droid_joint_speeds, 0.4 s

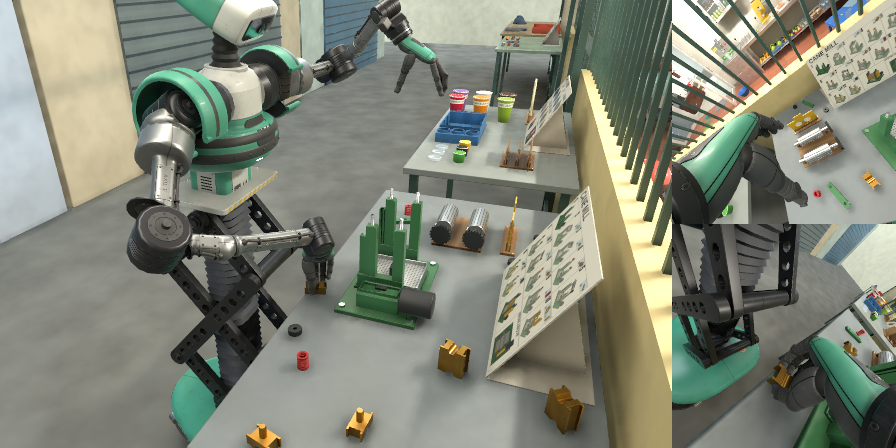R joints 38 56 -70 116 88 -62 -71, 273 -104 17, 0 0 -100, -43 90 0, 23, tips 16 30 124, 21 69 125, 4 68 125, -13 66 121, -27 66 109. L joints 86 77 -48 122 80 -95 45, 423 300 425, -1 -1 -100, -100 -8 1, 96, tips 15 12 123, 21 -106 124, 4 -106 125, -13 -107 122, -28 -104 102. Torso joints 317. Base. Camera 708 -1060 706, -32 84 -44, 93 36 -1

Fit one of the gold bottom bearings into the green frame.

[0.03, 0.02, 0.02, 0.05, 0.02, -0.03, 0.04, 0.91, -0.004, -0.011, 0.006, -0.001, 0.006, 0.003, -0.001, 0.003, 0.002, 0.000, 0.000, 0.000, 0.000, 0.000, 0.000, 0.00, 0.00, 0.00, 0.00, 0.00, 0.00, 0.00, 0.00, 0.000, 0.000, 0.000, 0.000, 0.000, 0.000, 0.000, 0.000, 0.000, 0.000, 0.000, 0.000, 0.000, 0.000, 0.000, 0.000, 0.000, 0.000, 0.000]
